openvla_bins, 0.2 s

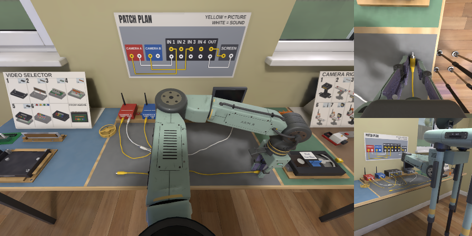R 337 215 566, 0 76 65, 1 65 -76, 20. Base. Head 0 41. Camera 552, 0 -76 -66

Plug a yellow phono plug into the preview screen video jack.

128 128 128 128 128 128 1 128 128 128 128 128
